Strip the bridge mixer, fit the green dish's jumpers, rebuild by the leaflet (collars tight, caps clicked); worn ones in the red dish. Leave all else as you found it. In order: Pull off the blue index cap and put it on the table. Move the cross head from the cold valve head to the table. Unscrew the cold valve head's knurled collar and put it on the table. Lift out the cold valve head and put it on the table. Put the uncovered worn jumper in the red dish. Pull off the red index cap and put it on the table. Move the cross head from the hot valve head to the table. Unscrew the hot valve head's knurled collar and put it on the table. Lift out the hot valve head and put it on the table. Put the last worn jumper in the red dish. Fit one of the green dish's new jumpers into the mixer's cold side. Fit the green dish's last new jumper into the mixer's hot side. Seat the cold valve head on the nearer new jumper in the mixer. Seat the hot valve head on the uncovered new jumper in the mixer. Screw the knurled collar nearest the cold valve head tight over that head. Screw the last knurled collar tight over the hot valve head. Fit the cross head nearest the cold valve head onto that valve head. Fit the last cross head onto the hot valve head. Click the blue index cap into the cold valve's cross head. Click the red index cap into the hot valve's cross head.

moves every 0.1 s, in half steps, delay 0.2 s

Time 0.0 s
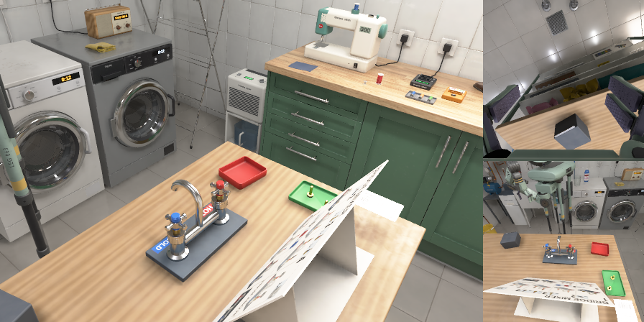C534 R346611408500600501586499551120e268593401

hold
R500494500
R500480500e500482500
R500464500e500464500
R500454500e500454500
R500452500e502454500
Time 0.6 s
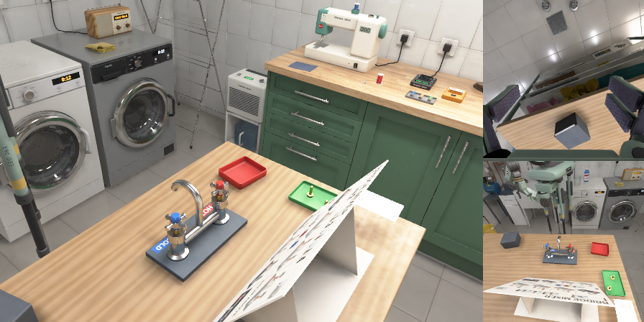C534 R346607408500600501586499551120e268592401

R500456500e500456500
R500470500e498464499
R500488500e498482499
hold
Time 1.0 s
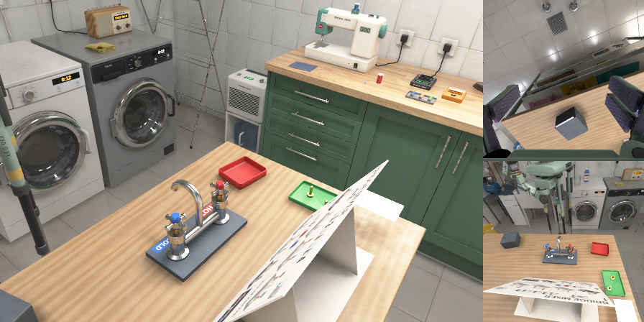C534 R346598408500600501586499551120e268582401

hold
hold
hold
hold
B500501500
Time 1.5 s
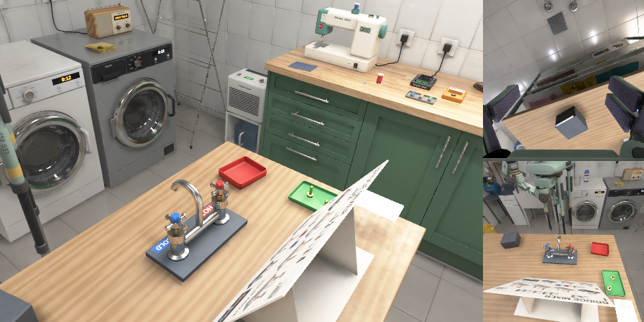C534 R346597408500600501586499551120e268580401

B500504500
B501507501
B501511501
B501514501
B502516501
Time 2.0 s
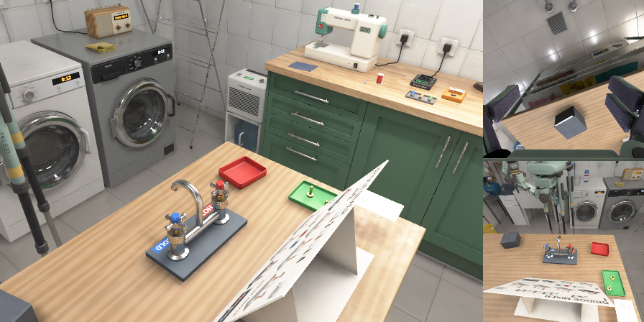C534 R347597409500600501586499551120e269580402

B502518502
B502521502
B502524502
B503526503
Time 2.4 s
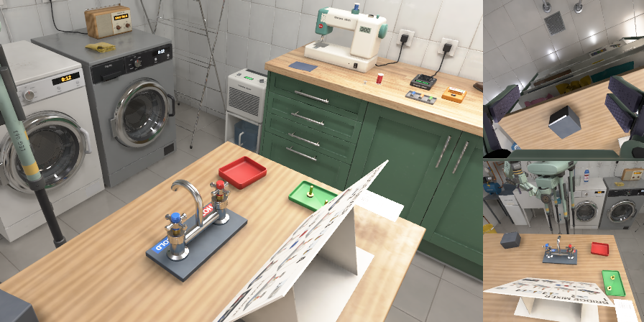C534 R354597412500600501586499551120e276580405

B503528503
B503531503
B503534503
B503535503
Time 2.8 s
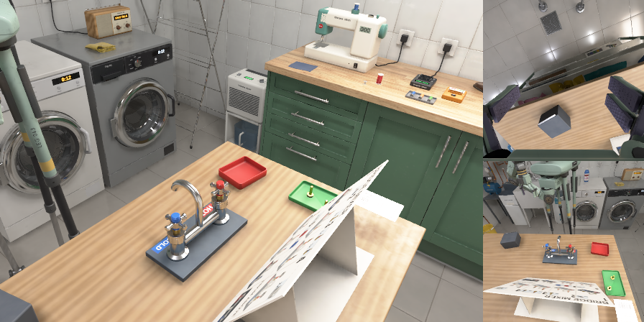C534 R365597418500600501586499552120e287580409

B503536503
B504538503
B504540504
B504542504
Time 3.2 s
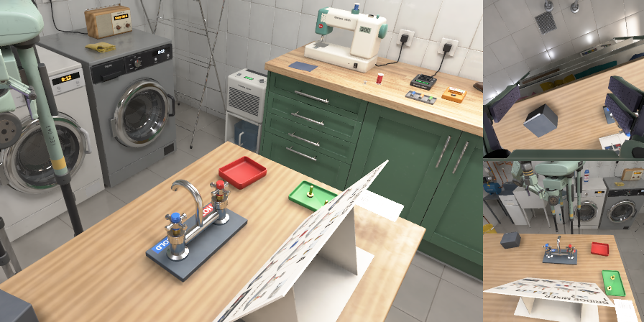C534 R381597426500600501585499553120e305580418

B504543504
B504544504
B504544504
B505545504
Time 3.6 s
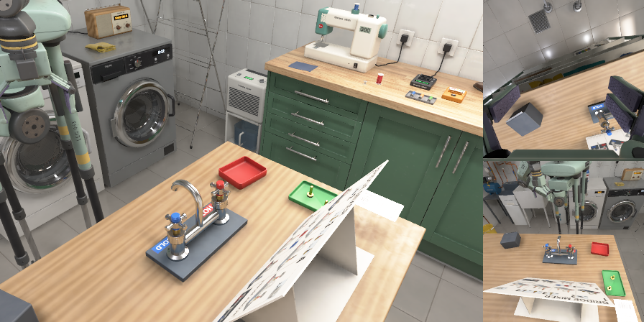C534 R397597434500600501584499554120e319580424

B505545504
B504546504
B504545504
B504546504
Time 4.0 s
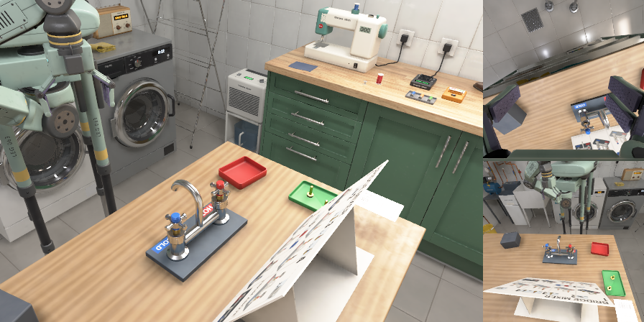C534 R416597444500600501584499555120e338580433

B504544504
B504545504
B504544504
B504543504
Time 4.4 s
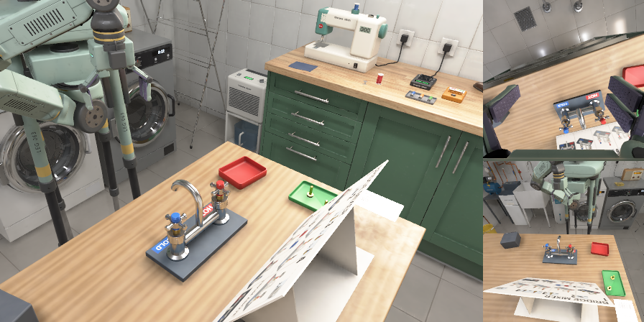C534 R434597454500600501583499556120e356580443

B504542504
B504541504
B504538504
B504537503
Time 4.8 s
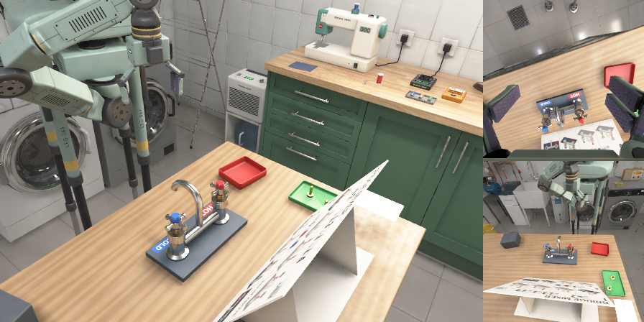C534 R452597464500600501582499557120e375580452

B504536503
B503533503
B503532503
B503529503
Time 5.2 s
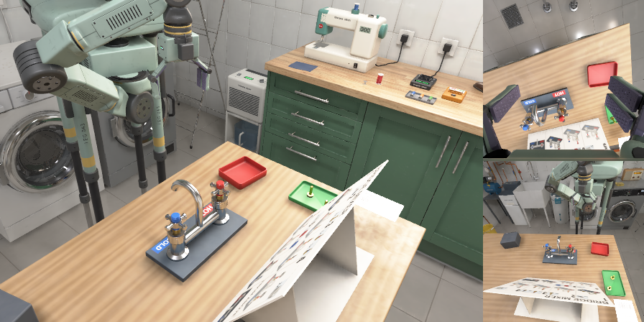C534 R468597473500600501582500557120e390580460

B503527503
B502525502
B502522502
B502519502
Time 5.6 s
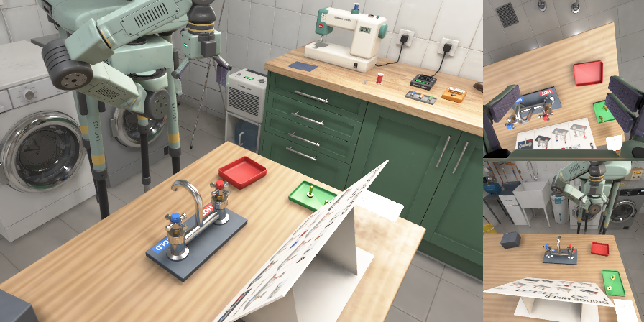C534 R480597480500600501581499558120e403580466

B502517502
B501514501
B501511501
B501508501
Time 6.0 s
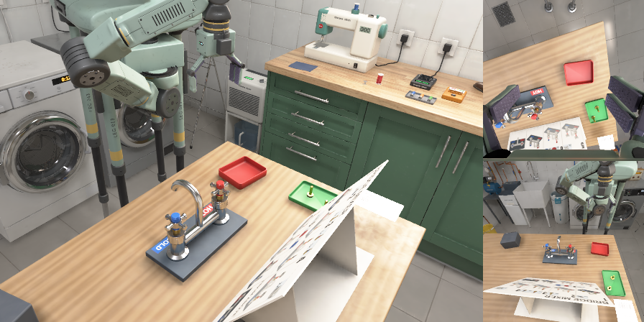C534 R488597485500600501581499559120e411580471

B500505500
hold
hold
hold
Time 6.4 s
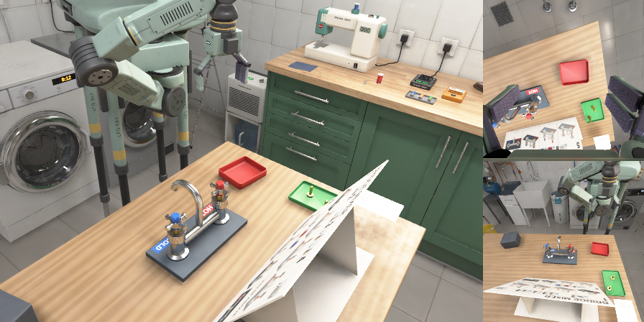C534 R492597487500600501581500559120e414580473

hold
hold
hold
R496504484500526500460
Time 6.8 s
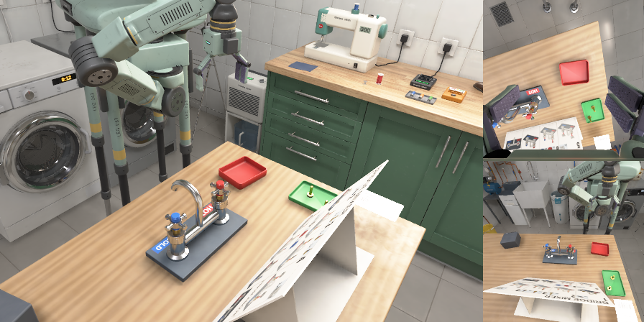C534 R491597488500600501581499559120e414580473

R491508465500552500460e480500509
R484512436500568500460e474510505
R478516413500574500460e473518499
R474520397500584498460e474522496
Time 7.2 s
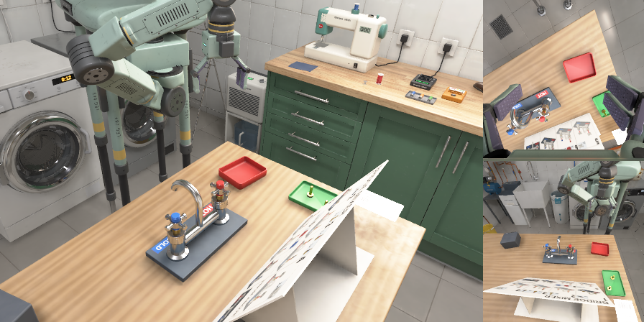C534 R490598483500600501593500537112e412579474

R474520397498588499460e477516500
R474520397498592500460e484516496
R474520397498594500460e491510496
R475522393498600500460e495510495
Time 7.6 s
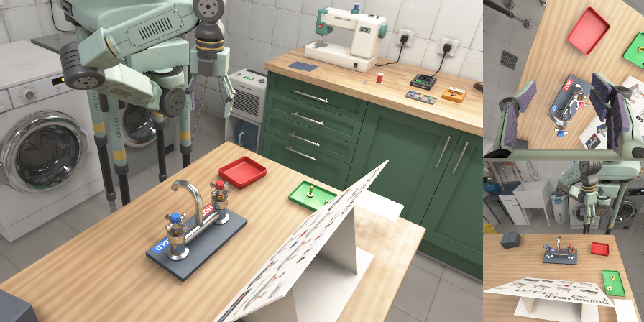C534 R485602461501600501597500474077e406583474

R476520397498598500500e501506496
R476520397498598500500
R473520393496600501500
R474520397496594499500
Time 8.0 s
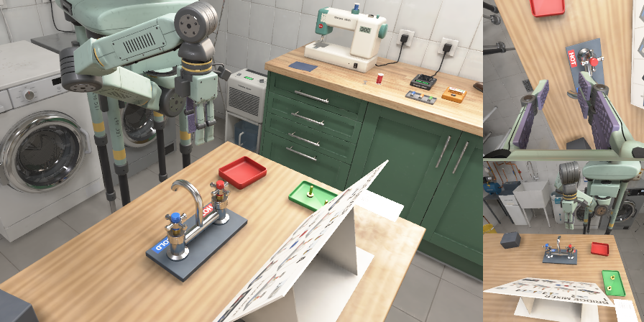C534 R479608435500600501545501411036e406585472

R477520401496590499500
R479516410498584499500
R484512428498578499500
R490508451498572500500
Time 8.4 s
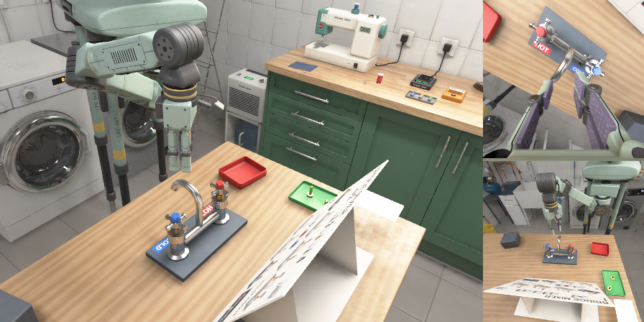C534 R474612416500600501486501401033e410584471

R495504470496560501500
R498502486496534501500e505504497
hold
hold
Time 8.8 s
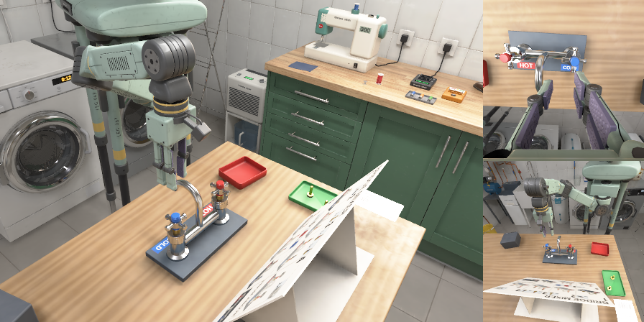C534 R471613407500600500441500419033e415583470

hold
R500510494
R500524485
R500540475
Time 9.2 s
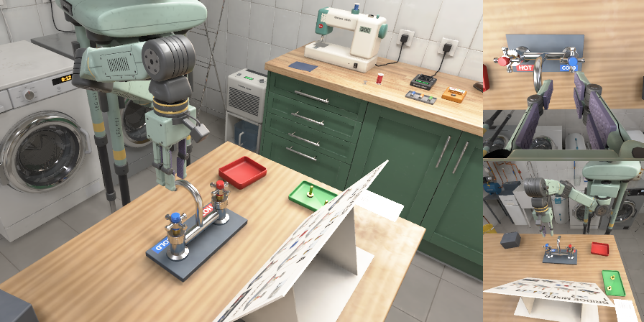C534 R471614406500600500440500420033e415584469

R501550471
R500554477
R501550487500500498500
R499542494
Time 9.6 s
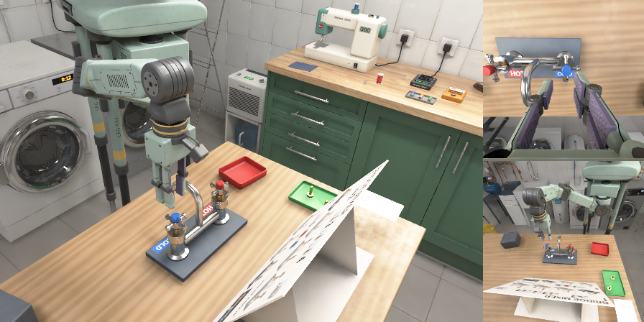C534 R472623401500600500440500420033e415588467

R500532498
R500522500
R500514500
hold
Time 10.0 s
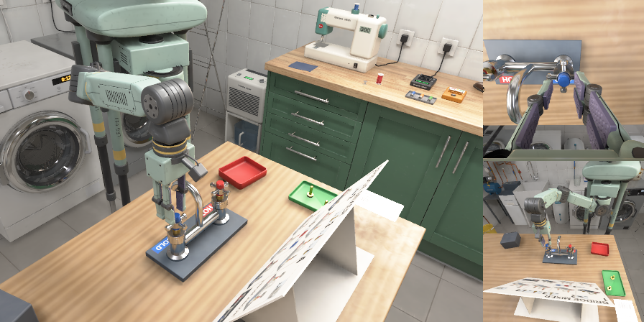C534 R472631400500600500440500420033e413592465

hold
R500500500500500500468
hold
hold
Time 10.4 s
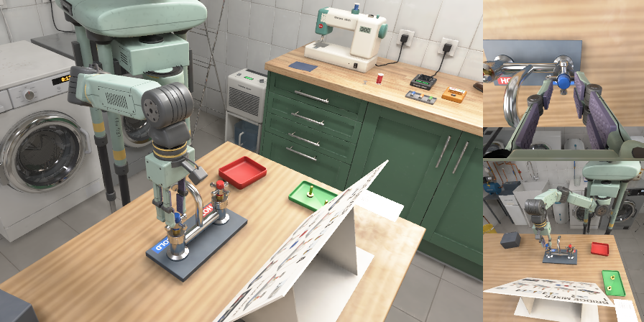C534 R472633400500600500440500420032e412593465

hold
hold
hold
hold
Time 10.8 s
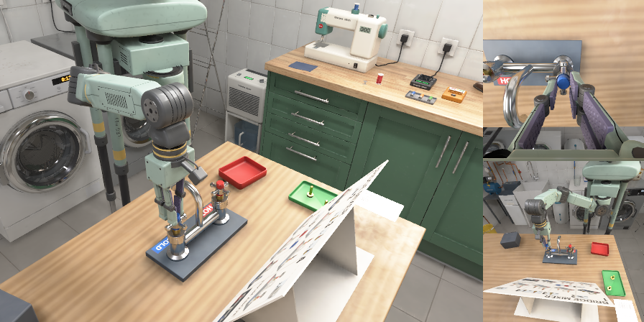C534 R471633400500600500440500420019e412593465

hold
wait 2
R500494502
R500490502
R500486502
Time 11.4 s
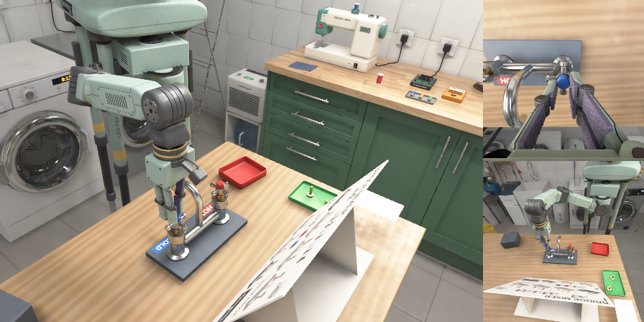C534 R471633400500600500440500420018e412593465

R500484502
R502478500
R504472499
R517476496
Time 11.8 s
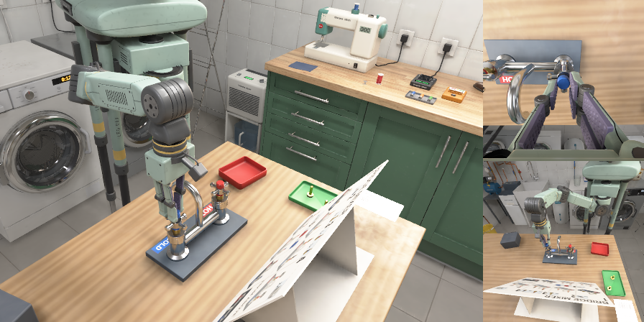C534 R472630400500600500440500420018e413592465

R535488491
R560510483
R577534478500500500507
R573560479
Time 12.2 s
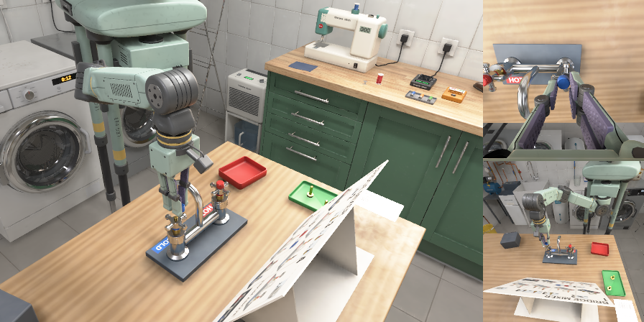C534 R475626399501600500440501420018e418591464

R558578483498500500500
R550590487
R545594489
R537582491
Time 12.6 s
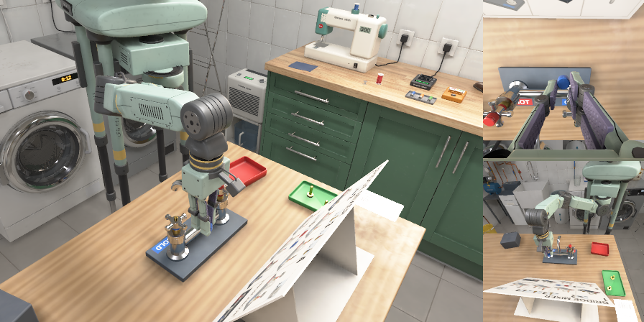C534 R492640395500600501440500420018e431599457

R529566491
R521544495
R511528495
R506514499
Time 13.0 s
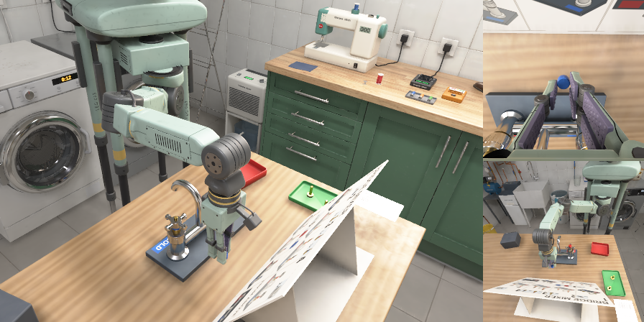C534 R499655393500600500440500420018e434605455

hold
hold
hold
R500506500
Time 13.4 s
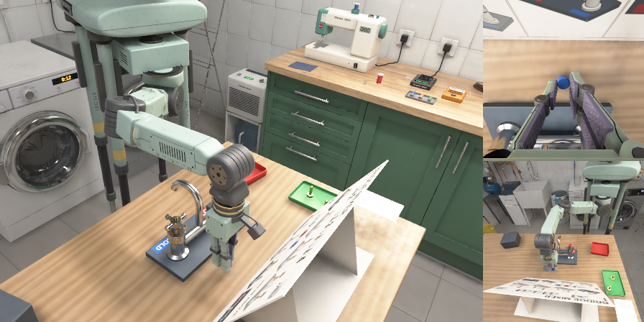C534 R500659393500600500440500420018e434607454

R500514500
R500518500
R500514500
R498510499
R498508499500500500511
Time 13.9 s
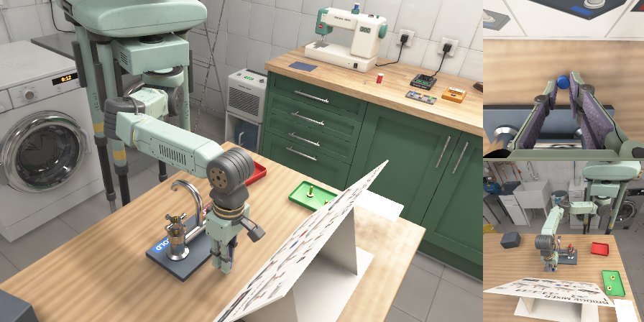C534 R501661393500600500440500420018e434608454

R500504500
hold
hold
hold
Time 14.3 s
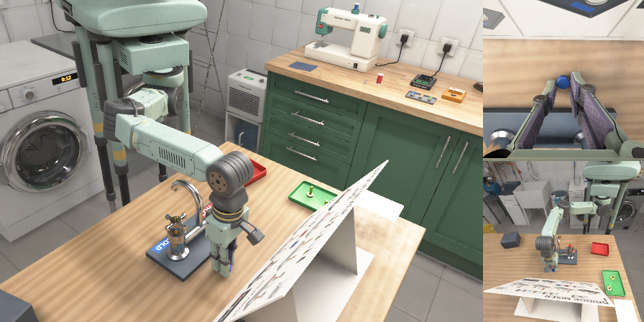C534 R500663393500600500440500420024e434609454

hold
R500484500
R498466500500500500540
R488438503500502500500
